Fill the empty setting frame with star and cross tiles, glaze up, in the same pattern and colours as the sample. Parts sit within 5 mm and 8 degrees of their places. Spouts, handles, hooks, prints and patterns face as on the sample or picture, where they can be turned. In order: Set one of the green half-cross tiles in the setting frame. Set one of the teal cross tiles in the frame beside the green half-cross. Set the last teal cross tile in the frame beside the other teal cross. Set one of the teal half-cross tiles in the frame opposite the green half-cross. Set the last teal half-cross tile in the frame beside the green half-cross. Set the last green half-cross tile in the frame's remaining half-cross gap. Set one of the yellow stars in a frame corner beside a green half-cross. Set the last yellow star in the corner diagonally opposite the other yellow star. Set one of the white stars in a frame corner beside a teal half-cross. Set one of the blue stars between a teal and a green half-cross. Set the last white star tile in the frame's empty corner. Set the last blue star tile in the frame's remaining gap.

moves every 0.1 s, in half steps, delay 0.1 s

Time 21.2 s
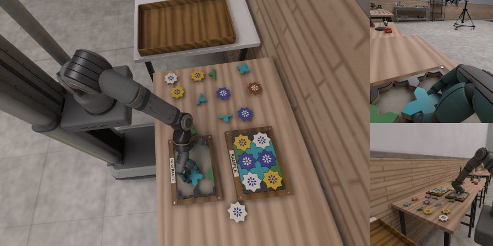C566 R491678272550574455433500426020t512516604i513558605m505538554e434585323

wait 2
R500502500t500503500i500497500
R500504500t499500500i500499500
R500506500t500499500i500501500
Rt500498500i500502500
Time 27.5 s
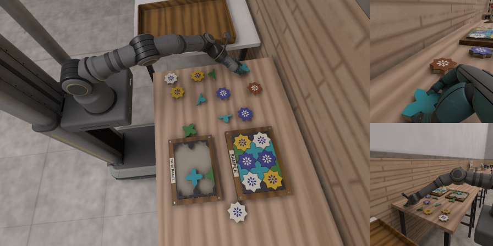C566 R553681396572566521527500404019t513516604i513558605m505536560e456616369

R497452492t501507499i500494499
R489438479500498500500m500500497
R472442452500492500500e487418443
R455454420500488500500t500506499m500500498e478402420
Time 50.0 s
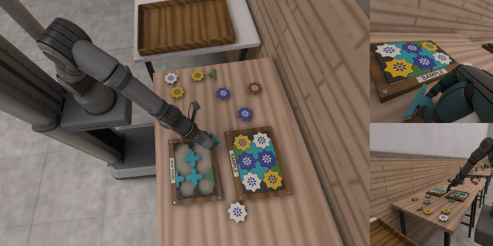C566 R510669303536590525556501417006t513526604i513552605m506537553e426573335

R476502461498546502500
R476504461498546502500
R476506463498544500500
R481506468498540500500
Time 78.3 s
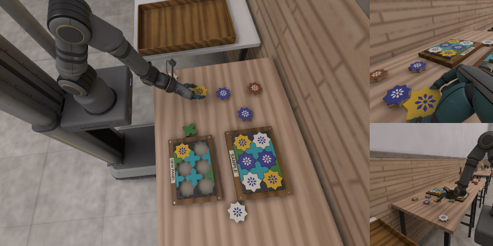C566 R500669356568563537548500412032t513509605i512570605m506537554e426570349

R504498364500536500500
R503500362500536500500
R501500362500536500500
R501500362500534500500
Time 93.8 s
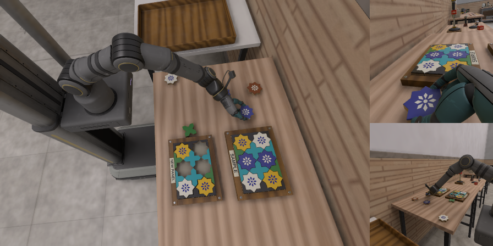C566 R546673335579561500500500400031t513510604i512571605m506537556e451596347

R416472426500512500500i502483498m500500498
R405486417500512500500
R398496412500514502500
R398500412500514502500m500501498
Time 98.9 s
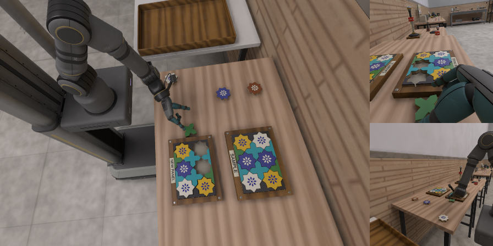C566 R485669331576563484479500402055t513493604i513584605m506537562e426570349

R470500636500490502500
R464500633500490502500
R455500632500490502500
R451500629500490502500
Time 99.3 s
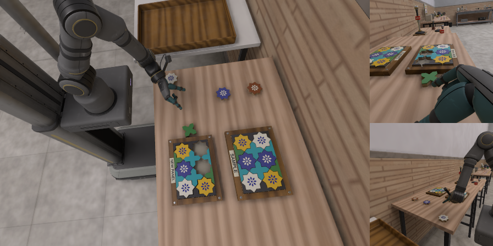C566 R480669355576564488484500401055t513493604i513584605m506537562e429571357

R447502627502492502500
R446508622500492502500
R451520605500492502500
R458534585e536548553
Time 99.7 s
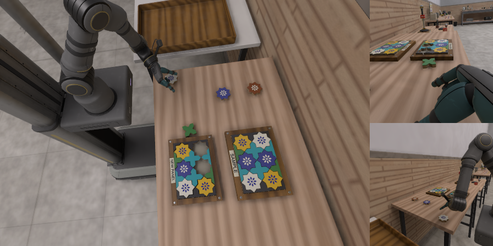C566 R472669377576565492489500401055t513493604i513584605m506537562e431575366

R474542555500496502500
R484542531
R494530511
hold
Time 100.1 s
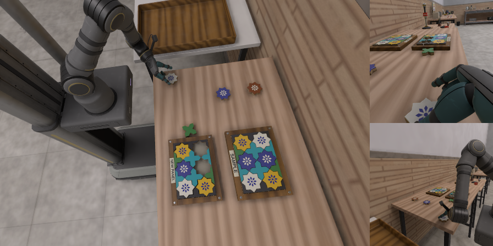C566 R466675389575565494492500400055t513493604i513584605m506537562e437583374

hold
R502500498
hold
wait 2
R502514498t500503500i500499500
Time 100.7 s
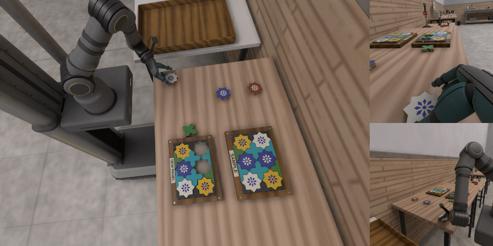C566 R466677389575566494492500400055t513493604i513584605m506537562e438584375

R504524497t500509500i500493500
R504524499t500512500i500490500
Rt500511500
Rt500511500i500492499
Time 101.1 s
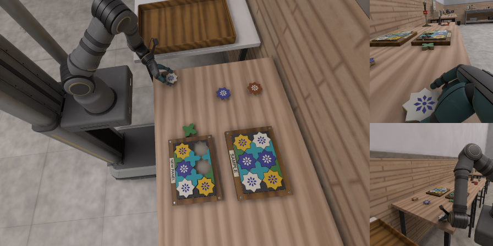C566 R466680389575566494492500400044t513501605i513577606m506537562e439587376

Rt500505500i500492500
Rt500499500i500501500
Rt500505500i500496500m500500499
Rt501513499i501490499m500500497
Rt501518498i501484498
R502488498t501516498m500500497
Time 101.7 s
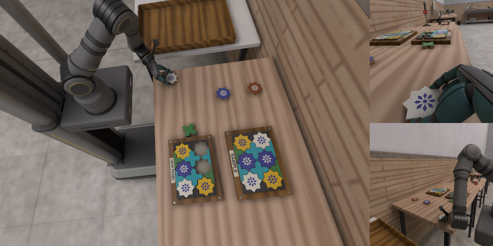C566 R466681389575566494492500400033t513508605i513571605m506537561e440587377

R501476496t501518498i501483498m500500497
R503456491
R506444483m500500497
R515444455500504498500
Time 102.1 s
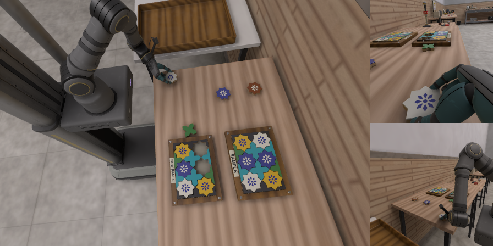C566 R466678389575566494492500400032t513510605i513570605m506537557e438584375

R527454425500506498500
R537470397500508500500m500500498
R541484383500508500500
R542494376500510500500
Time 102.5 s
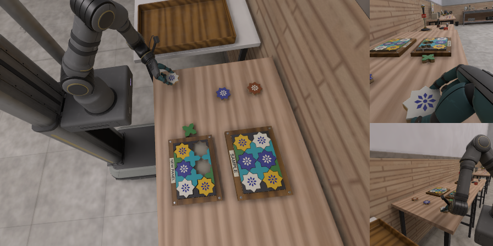C566 R470669379576565492490500401032t513510605i513570605m506537555e432575367

R544498374500510500500m500501498e482480446
R544498374500510500500e484484448
R544498374500510500500
R544498374500510500500
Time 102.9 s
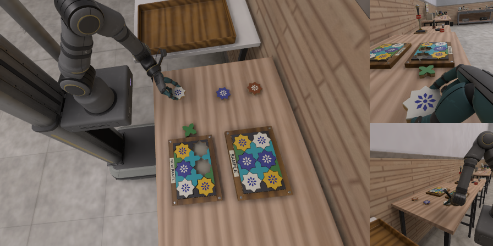C566 R477669358575565488484500401032t513510605i513570605m506538553e428571357

R544500376500508500500
R544500376500508500500
R544500376500508500500
R544498374500510500500
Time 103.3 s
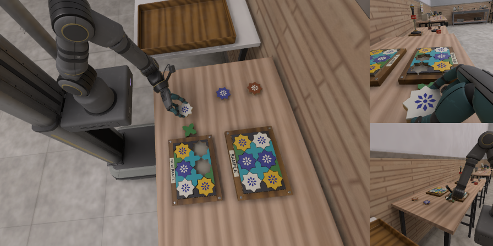C566 R485669336574565485479500402032t513510605i513570605m506538552e426570350

R544498376500510500500
R542500380500510500500
R539502387500508500500
R534506402498506498500
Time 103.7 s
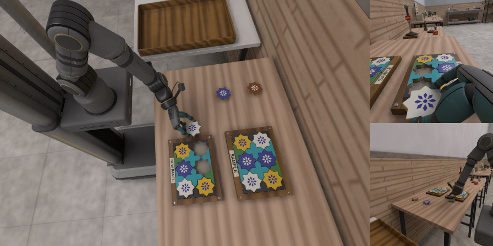C566 R492669315573566481474500403032t513510605i513570605m506538552e427571344

R528510421498506498500
R518516449
R512520470500502500500
R504516487
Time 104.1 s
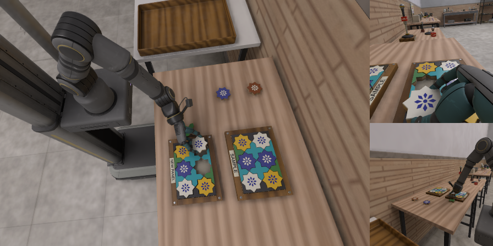C566 R497670301573565477470500404032t513510605i513570605m506538552e430574339

hold
hold
hold
R502502502500502502500
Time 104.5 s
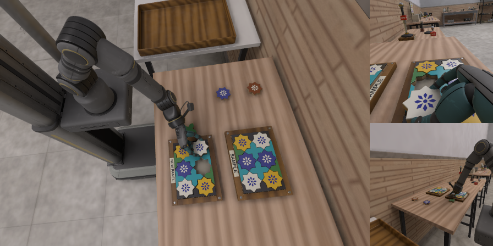C566 R497673299572565477470500405032t513510605i513570605m506538552e432576337

R503506504e503504493
R503508504
R500508502500502502500
R500506500
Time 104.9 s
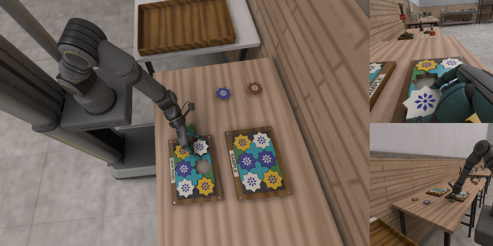C566 R498674300572566477469500405032t513510605i513570605m506538552e432576337

hold
hold
hold
R502502500500498500500t500513498i501487499
R502504498t500504500i500496500
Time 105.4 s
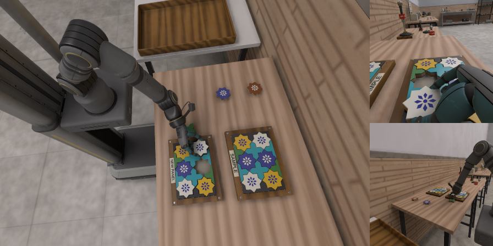C566 R498674300571566477469500405032t513510605i513570605m506538552e433577337

Rt500499500i500501500
R500502498t500499500i500501500
Rt500498500i500502500
R500498500t500498500i500502500
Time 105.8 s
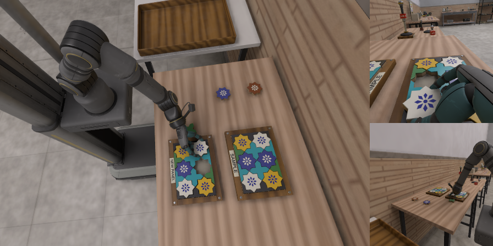C566 R498675299571566477470500405035t512508605i513572605m506538552e433577336

R503486504t500494500i500505500m500499502
R506474511500498500500t500489500i500510500m500499505
R515468532500494500500t500487500i500511500
R525470555500490498500m500500505
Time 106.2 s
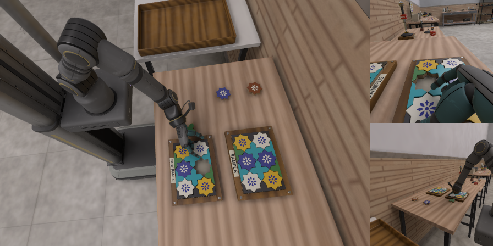C566 R498672300571566477470500405047t512499605i512581605m506537556e432576337

R536478579500486498500m500500505
R543488599500482498500
R549494612500480498500m500500503
R552498617500478498500
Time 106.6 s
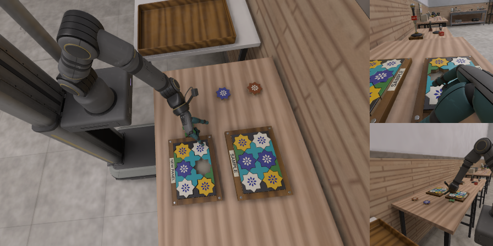C566 R504669314574566483478500402056t512493604i512585605m506537561e431575341

R553500619499478496500
R555500619501478496500
R553500619501478496500
R553500619502478498500
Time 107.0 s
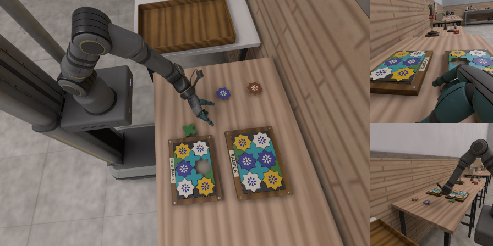C566 R513669335576564493491500400056t512493604i512585605m506537562e436577346

R552504617500478498500e532530525
R549510612500478498500
R543522597499482496500
R534534576502486498500
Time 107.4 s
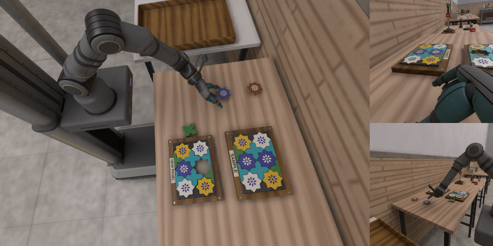C566 R522670355577563502503500400056t512493604i512585605m506537562e441582351

R524540549502490498500
R512540526
R505528509
hold
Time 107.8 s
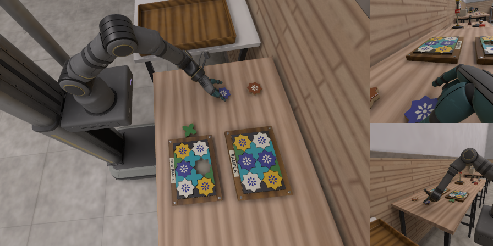C566 R526676363578562507508500400056t512493604i512585605m506537562e446588355

hold
hold
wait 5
R500512498t500507500i500494500
R502524498t500512500i500488500
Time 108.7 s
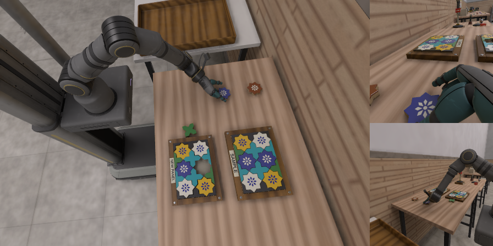C566 R526677363578562507509500400056t512493604i512585605m506537562e447590355

R502524500t500512500i500488500
R502514500t500511500i500489500
Rt500502500i500497500
Rt501508500i501492500m500500499
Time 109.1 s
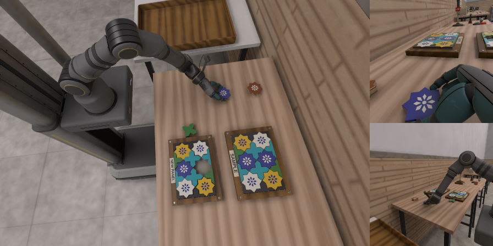C566 R526681363578562507509500400036t512506605i512572605m506537562e449592356

Rt501514499i501487499m500500497
Rt501518498i501483498
Rm500500497
R500498500t501517498i502482498m500500497
R500488500i502482498
R500474498m500500497
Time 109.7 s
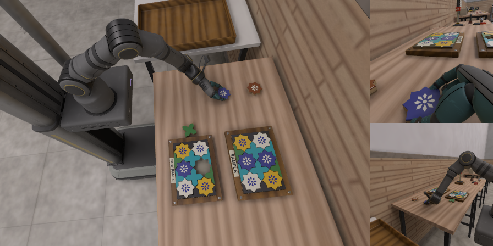C566 R526681363578562507509500400032t513509604i513570605m506537558e449592356

R499454492
R495442481500502500500
R485444452500506500500m500500498
R474454421500510500500
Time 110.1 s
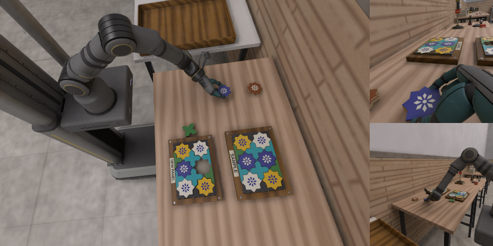C566 R526673362578562507508500400032t513509604i513569605m506537555e446588355

R463472392500514500500
R459486379500518500500m500501498
R456494373500518500500
R458498373500518500500
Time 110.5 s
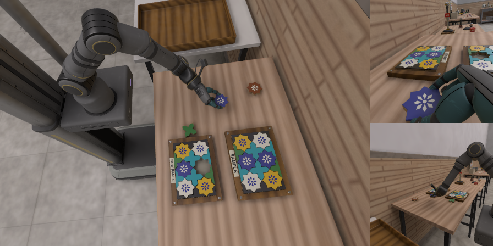C566 R520669344578562500500500400032t513509604i513569605m506538553e440580350

R458500373500518500500
R458500373498518500500e478486461
R456500373498520502500
R456500373500520500500
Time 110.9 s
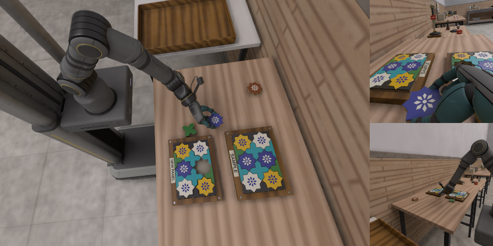C566 R513669322578562492490500401033t513509604i513569605m506538552e435577344

R456500373500518500500
R459500375500518500500
R459500377500518500500
R462500382500518500500
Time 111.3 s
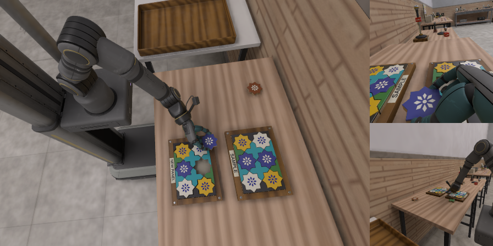C566 R505669301577562484479500402033t513509604i513569605m506538552e432576338

R466506398500514500500
R471512417500512502500
R481518444
R489520469
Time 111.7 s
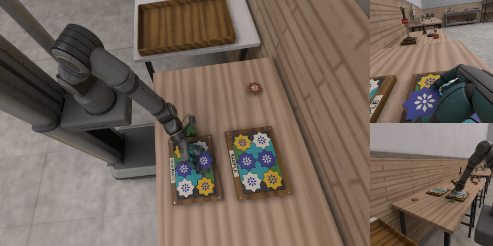C566 R500670284575562478471500404033t513509604i513569605m506538552e431577333

R496516486498502500500
hold
hold
hold
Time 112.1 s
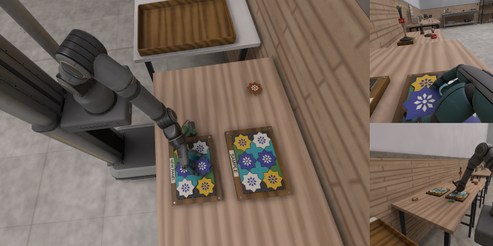C566 R499673281574563476470499405033t513509604i513569605m506538552e432579331

hold
hold
R500500502
R502500502t502517498
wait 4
R500502502
R500504502502502500500
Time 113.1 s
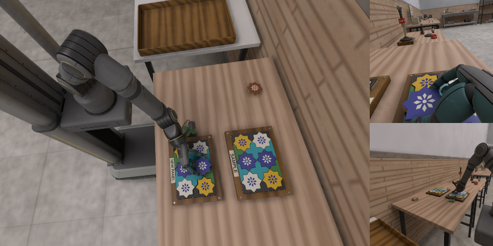C566 R499673281574562476470499405033t513509604i513569605m506538552e432579331

R500506502
R500508500
hold
R500504500
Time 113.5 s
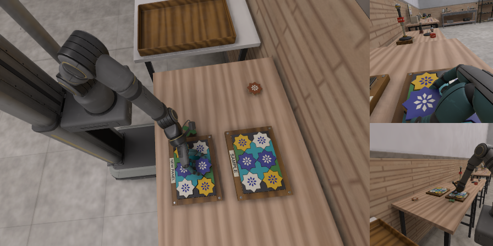C566 R499674282574562476469500405033t513509604i513569605m506538552e433579330

hold
hold
R500502500t501513499i500487499
R502504498t500504500i500496500
R502504498500500502500t500499500i500501500
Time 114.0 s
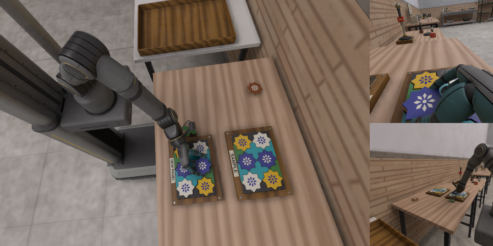C566 R499674282574563476469500405033t513509604i513570605m506538552e433580330

Rt500499500
Rt500498500i500501500
R500498500t500498500i500502500
R500484500t500495500i500506500m500499502
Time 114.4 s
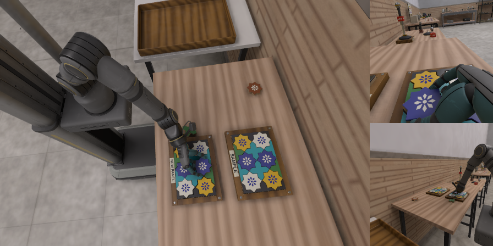C566 R499675281574563476469500405036t513506604i513572605m506538552e433580330

R500468500t500490500i500511500m500499505
R500444500t500488500i500512500m500498506
R500424498m500499506
R499404492m500500505
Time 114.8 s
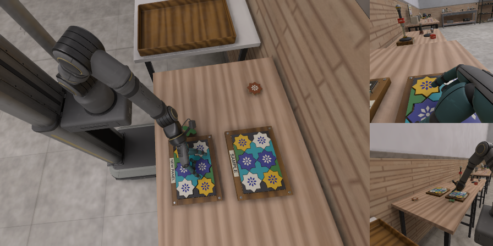C566 R499669281574563476469500405053t513495605i513585605m506536557e431577332

R496396484
R489410467m500500502
R485434454
R484464448
